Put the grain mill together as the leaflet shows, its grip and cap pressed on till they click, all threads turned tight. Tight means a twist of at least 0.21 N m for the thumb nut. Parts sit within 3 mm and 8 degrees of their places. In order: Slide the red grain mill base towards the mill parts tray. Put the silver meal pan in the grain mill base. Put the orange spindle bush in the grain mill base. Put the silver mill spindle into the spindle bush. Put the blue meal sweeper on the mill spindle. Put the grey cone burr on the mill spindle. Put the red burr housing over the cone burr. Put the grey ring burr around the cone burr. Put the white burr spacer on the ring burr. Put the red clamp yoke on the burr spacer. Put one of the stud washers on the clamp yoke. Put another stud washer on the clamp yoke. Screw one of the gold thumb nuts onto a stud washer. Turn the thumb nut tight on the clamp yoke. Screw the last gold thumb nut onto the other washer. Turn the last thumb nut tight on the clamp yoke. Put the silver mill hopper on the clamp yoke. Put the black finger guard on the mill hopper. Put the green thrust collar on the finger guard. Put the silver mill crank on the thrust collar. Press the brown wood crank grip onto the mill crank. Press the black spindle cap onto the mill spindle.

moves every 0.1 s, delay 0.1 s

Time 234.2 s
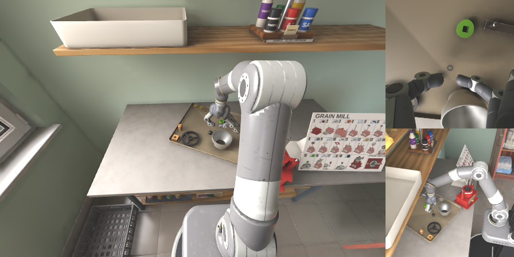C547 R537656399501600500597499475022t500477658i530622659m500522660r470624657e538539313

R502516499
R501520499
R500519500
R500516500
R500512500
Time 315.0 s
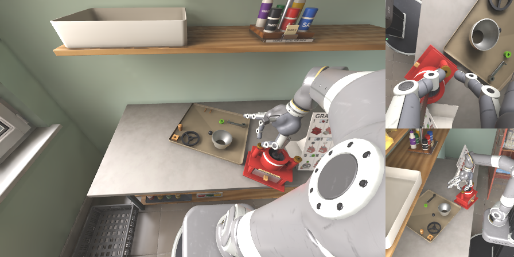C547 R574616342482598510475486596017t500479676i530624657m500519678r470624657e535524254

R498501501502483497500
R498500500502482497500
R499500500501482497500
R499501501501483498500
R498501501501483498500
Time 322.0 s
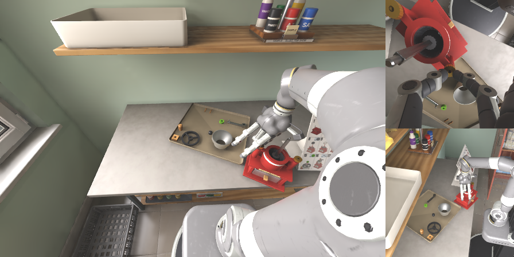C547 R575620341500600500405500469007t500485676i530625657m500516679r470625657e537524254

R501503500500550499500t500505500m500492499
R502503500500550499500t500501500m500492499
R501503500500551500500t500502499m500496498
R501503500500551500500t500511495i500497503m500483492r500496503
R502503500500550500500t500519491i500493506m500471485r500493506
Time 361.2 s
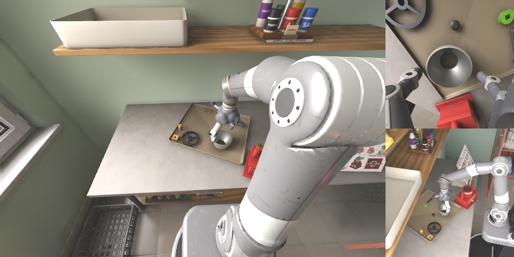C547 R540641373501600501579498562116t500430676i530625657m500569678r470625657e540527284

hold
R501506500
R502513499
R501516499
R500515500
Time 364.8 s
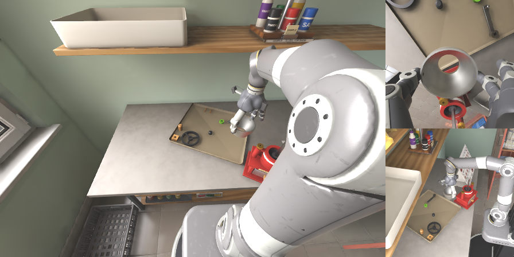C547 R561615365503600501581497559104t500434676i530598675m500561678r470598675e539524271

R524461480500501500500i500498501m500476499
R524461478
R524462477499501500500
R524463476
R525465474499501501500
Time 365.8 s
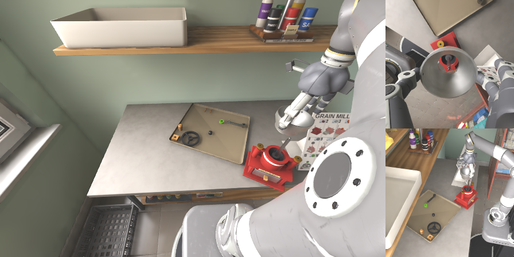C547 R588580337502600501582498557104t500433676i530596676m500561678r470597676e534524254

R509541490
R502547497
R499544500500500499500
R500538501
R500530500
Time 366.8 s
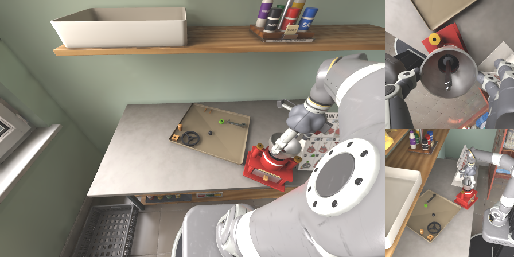C547 R592610333501600501583499556104t500433676i530596676m500561678r470597676e534524253

hold
R500501499
R500503499501500499500
R501504499501500498500
R500505499501500498500
R500505500
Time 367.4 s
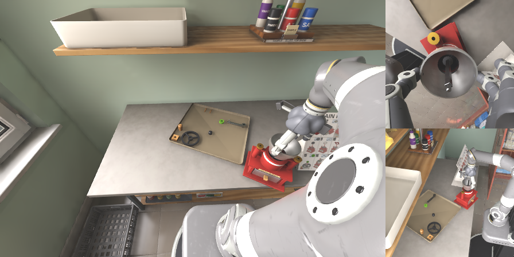C547 R592612332503600502583497556104t500433676i530596676m500561678r470597676e534524252

R500504500
R500504500
R500504500
R500504500
R500504499
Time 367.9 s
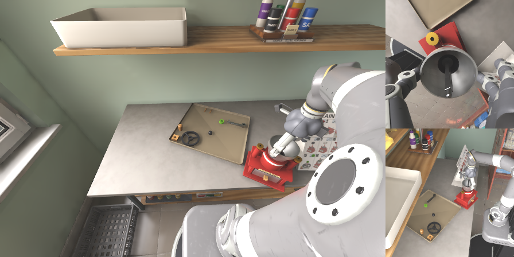C547 R592615332504600502583496556104t500433676i530596676m500561678r470597676e533524252

hold
R500500500
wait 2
Rt500512501i500499500m500482500
R500499500t500504500m500494500
Rt500499500i500501500m500501500
R500497500t500498500i500501500m500502500
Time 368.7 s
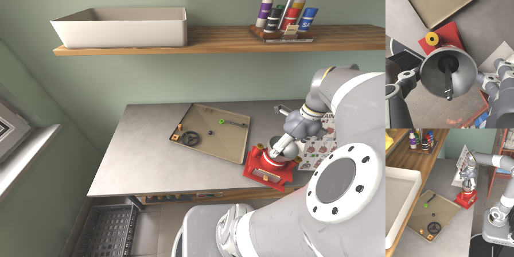C547 R592616332503600502583496556105t500433676i530595676m500561678r470597676e534524252

R500489500t500497500m500503500
R498482502500501500500t500496501m500504500
R490482510499505500500t500490501i500514492m500511500r500513492
R481487521498509501500i500521487r500517490
R472496529497510501500t500495500i500520487r500516490
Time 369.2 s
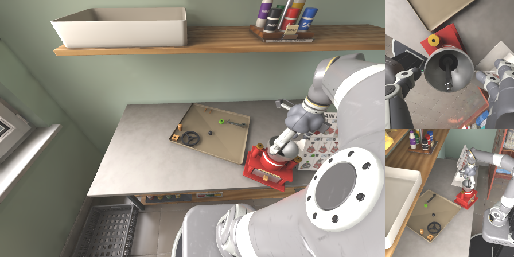C547 R590609334504600502585496553117t500428676i530598675m500568678r470599675e533524252

R466503532498511500500t500500499i500514490r500515489
R462509531499511500500i500510492r500511491
R461513528499511501500t500499500i500507494m500497500r500510492
R460516526499511501500t500503500m500496500
R460518524499511500500t500501500m500500499
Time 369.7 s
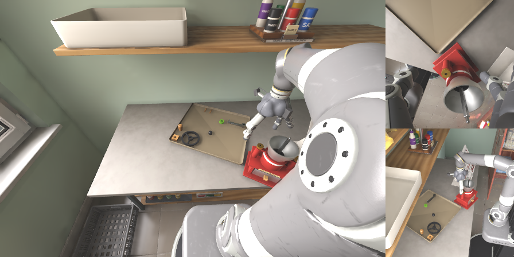C547 R571611351503600497594498534128t500423676i530622659m500574678r470622659e536524262

R459520521500511500500t500508501i500499501m500491501r500498501
R460522519500512500500t500502500i500501499m500499500r500499500
R460524516500513500500t500505501i500499501m500491501r500499500
R459525515500513500500t500510501i500494505m500484501r500495505
R459526514501513500500t500500499i500501499m500503499r500502499
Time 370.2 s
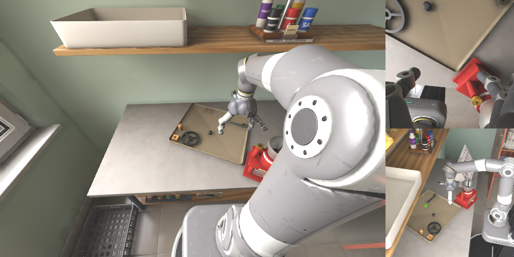C547 R549623362503600494599498511117t500427676i530624658m500568679r470623658e538525272

R460526513501513500500t500498499m500508499
R460527511501514500500
R460527511502515500500r500501499
R460527512502515500500
R460526513502515500500
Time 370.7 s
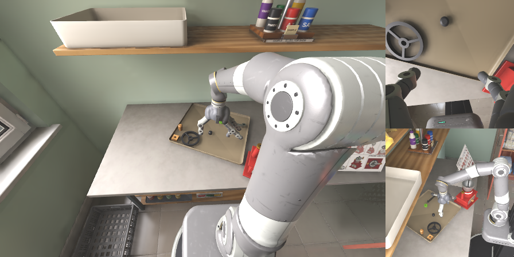C547 R526638369502600494599497484119t500427676i530624657m500570678r470625657e537527285

R460524516503515500500e496508526
R461522517503515500500
R465519517503512500500
R469515516503509500500
R476510513502507501500
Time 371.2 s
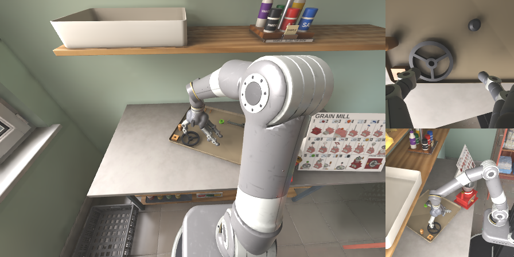C547 R504652378502600497591497458120t500428676i530625657m500570678r470625657e534532301

R484506509502505501500
R492503505
hold
hold
hold
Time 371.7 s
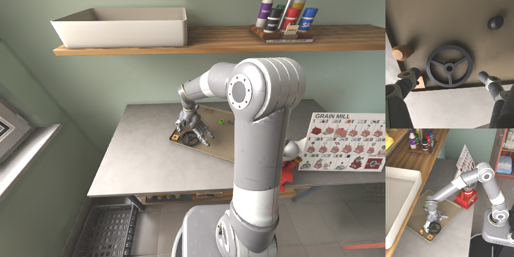C547 R496655382502600499587498451120t500428676i530625657m500570678r470625657e531535306

R500505501
R500510501
R501513501
R501513500
R500510500
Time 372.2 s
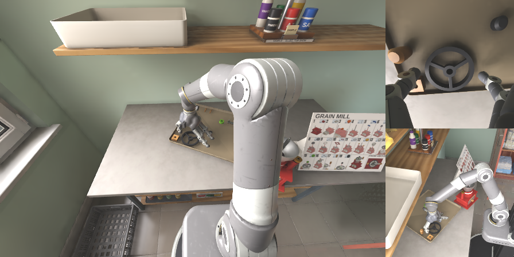C547 R496659383501600499587498451120t500428676i530625657m500570678r470625657e530536308

R500507500
R500504500
hold
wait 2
Rt500508500m500495500
hold
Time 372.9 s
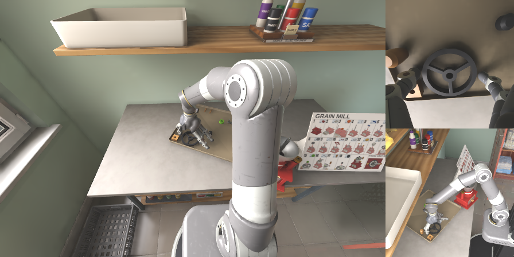C547 R496662383501600499587498451119t500428676i530625657m500570678r470625657e530537310

Rt500506500m500495500
Rt500502500m500495500
Rm500495500
Rt500498500m500497500
Rt500503501i500496504m500490501r500497503
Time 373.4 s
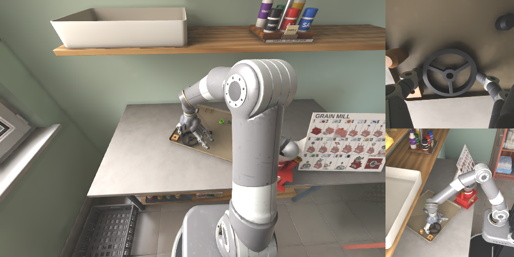C547 R496662383501600499587499451108t500433676i530625657m500564678r470625657e530537310

Rt500509501i500493506m500484501r500493506
R500496500t500512501m500483500r500493506
R501489500500499500500t500515500i500492506m500481499r500492506
R505481498501496499500i500492506r500492506
R513475495501492499500i500492506r500492506
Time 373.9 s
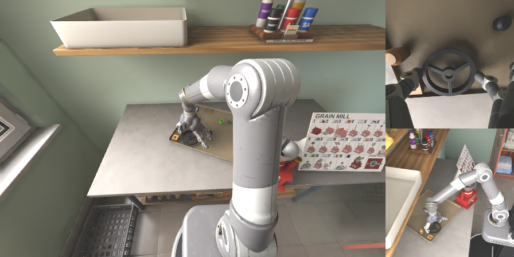C547 R497659383501600500588499452105t500434676i530616664m500562678r470616664e530536308

R522470491500490499500i500492505r500492505
R531467489500489498500i500492505m500480500r500492505
R536467487500489498500i500492505r500493504
R537467486499490499500i500492505r500492504
R537467486499490499500
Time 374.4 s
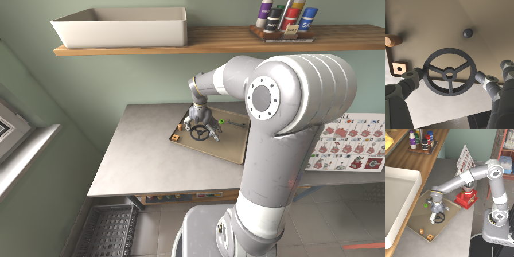C547 R512642377504600501596497471104t500435676i530604672m500562678r470605672e535529293

R538467486499491499500r500494503
R538468484499492499500r500494503
R538469484499492499500
R538469484499491499500
R538468484499491499500
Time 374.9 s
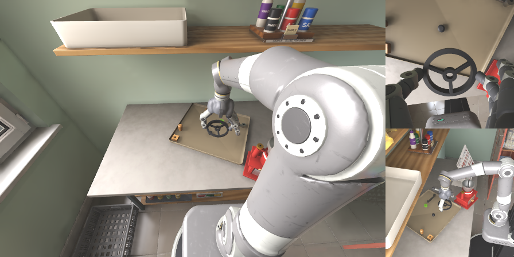C547 R533623368504600502599496488104t500435676i530600675m500563678r470596676e536525275

R538469484499492499500
R538470483499492499500
R539470482499492499500
R539471481498492500500
R539472480498491500500
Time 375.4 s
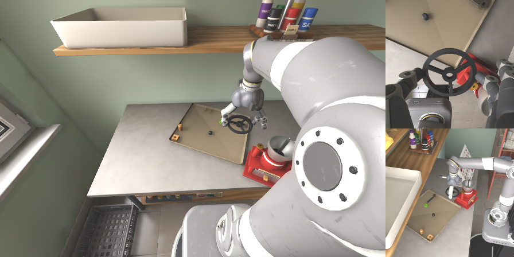C547 R554606358505600502600495504105t500435676i530600675m500563678r470595676e535524261

R540473479499491500500
R540475478499491500500
R540477476499490500500
R540481474499489500500
R540485471498488500500
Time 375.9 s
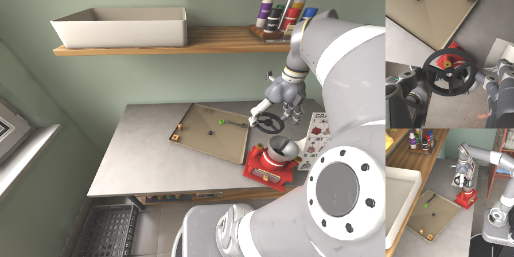C547 R576592346503600502597496523105t500435676i530600675m500563678r470595676e534524254

R536494471498488500500
R529504474499488501500
R519512481499490501500
R509515491499493500500
R502513498
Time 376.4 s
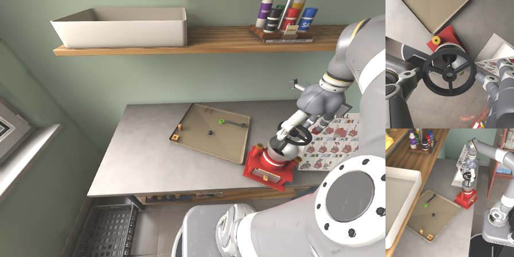C547 R591593332501600501590498543105t500435676i530600675m500563678r470595676e534525250

hold
hold
hold
R500500500
R500501500
R499503501500499499500
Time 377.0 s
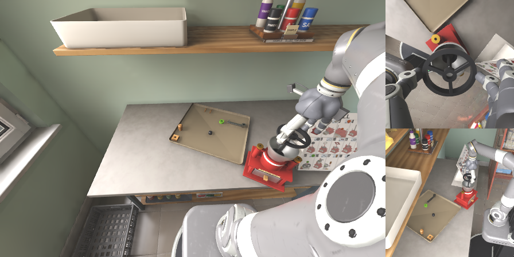C547 R591596332502600501589498545105t500435676i530600675m500563678r470595676e534525250

R499505501
R499505501499500499500
R500505501
R500505501
R500505500
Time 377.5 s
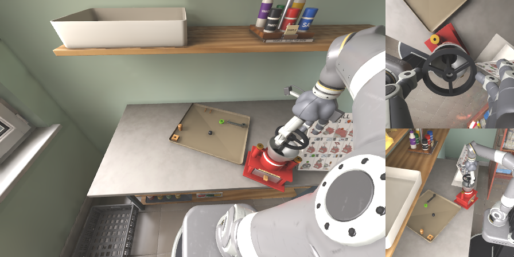C547 R591598333503600500589497545105t500435676i530600675m500563678r470595676e534525250

R500505499
R500505500
R500505500
R500506500
R500505500
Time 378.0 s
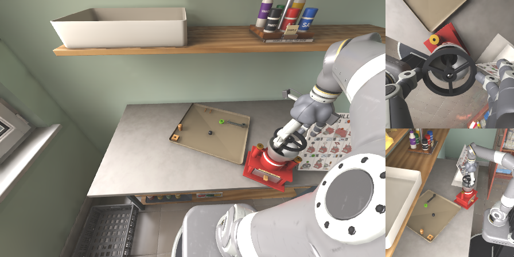C547 R591601333503600500589497545105t500435676i530600675m500563678r470595676e534525251

R500504500
hold
hold
hold
R500505500
R500512500
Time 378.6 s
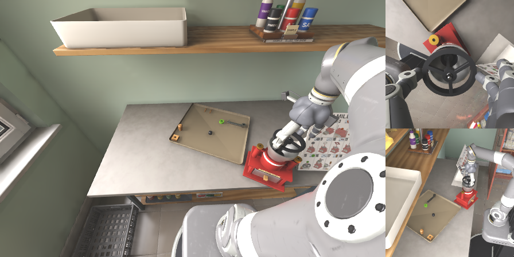C547 R591603333503600500589497545105t500435676i530600675m500563678r470595676e534525251

R501516500501500500500
R501517500
R500514500
R500509500
R500505500
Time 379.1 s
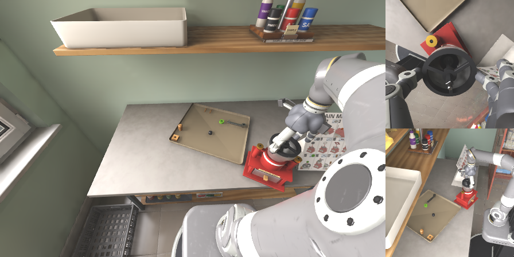C547 R591611333503600501589497545105t500435676i530600675m500563678r470595676e535524252

hold
hold
R500499500t500510501m500485500
Rt500503500m500495500
R500499500t500499500m500501500
R500497500t500498500m500502500
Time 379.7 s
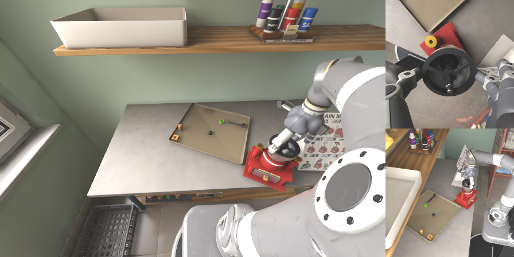C547 R591612333503600501589497545106t500434676i530600675m500563678r470595676e535524252

R500489500t500497500m500503500
R499482502500499500500t500496501m500504500
R492483515t500491501i500512493m500510500r500514492
R485490530500499500500t500491500i500515491r500519489
R480501540t500495500i500514491m500506500r500520488
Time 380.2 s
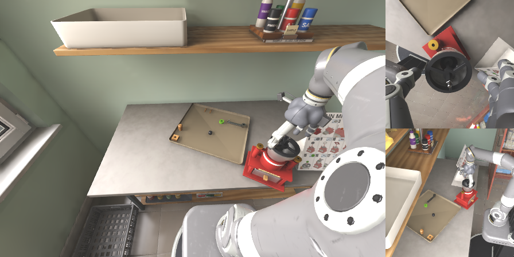C547 R589605337503600501589497546121t500427677i530605672m500571678r470601673e535524252

R477511543500499500500i500516487m500495500r500519486
R477518543t500506500m500495500r500513490
R477521542501499500500m500492500
R480521537501499500500t500509499
R483520531t500508499m500492500
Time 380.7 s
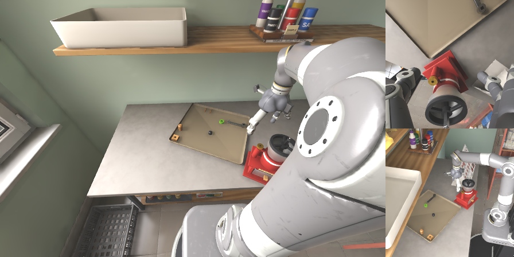C547 R577613360503600500588497548116t500429677i530620661m500568678r470625657e539524268

R483522532501499500500t500507499m500495500
R482525535t500507500m500492500
R481528537t500507500m500488500
R482528537501499500500t500507500m500488500
R482528537t500507500m500488500
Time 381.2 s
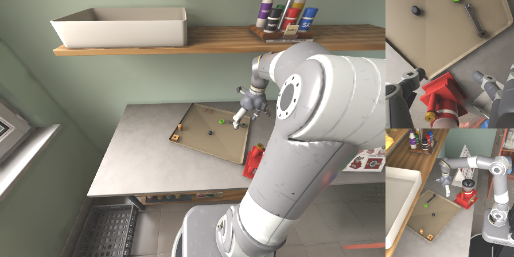C547 R567626379503600500587497549094t500439676i530620661m500555678r470625657e542527285

R482527538t500507500m500488500e506513535
R482527538t500507500m500489500
R483526538502499500500t500508500
R483526539t500511500m500488500
R483525539501499500500t500512500m500489500
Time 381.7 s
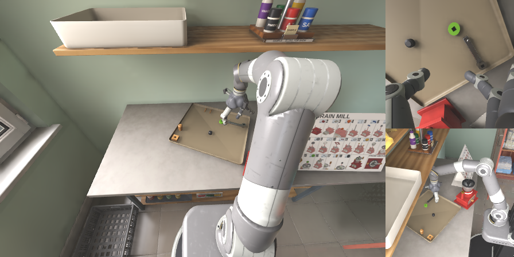C547 R557641401503600501586497550069t500448676i530620661m500540678r470625657e544535306

R485524536501499500500t500512500m500495500
R487522531t500512500m500496500
R490518524t500501500
R493514517t500505499i500503498m500488497r500498502
R496507508t500504500i500504496m500499500r500499500
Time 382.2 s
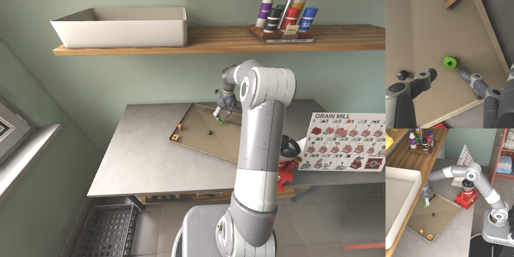C547 R549653418503600501586497551047t500461676i530620661m500531678r470625657e543547324

R499502502501499500500t500505500
Rt500505500r500501499
Rt500505499i500499501m500493498r500502498
R501500500t500502500i500501499m500501500r500505496
R501505500501501500500r500505496
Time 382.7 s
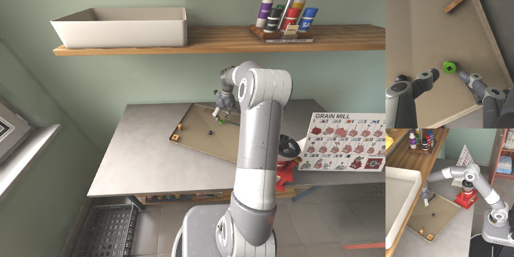C547 R549654419503600502586496552036t500467675i530624658m500526677r470620661e543548326

R502510501
R501513501r500503497
R501513500r500501499
R500511499
R500508500
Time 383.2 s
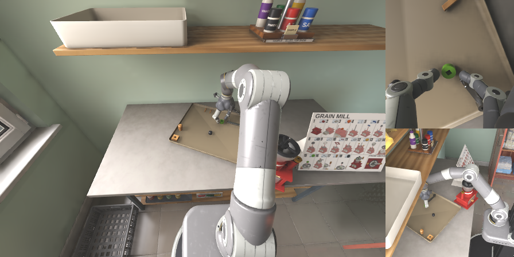C547 R549660419503600502586496551039t500467676i530625657m500530678r470625657e543550328

hold
R500501500
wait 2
Rt500504500m500496500
Rt500505500
Rm500495500
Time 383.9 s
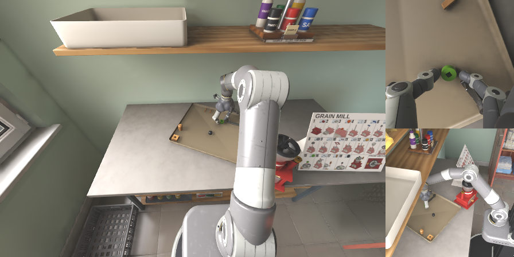C547 R549662419503600502586496551037t500469676i530625657m500529678r470625657e543550328

Rt500505500m500496500
Rt500505500m500496500
Rm500495500
Rt500503499i500499502m500494498r500498501
Rt500507498i500495505m500488496r500494505
R500499500t500510496i500493506m500482493r500493506
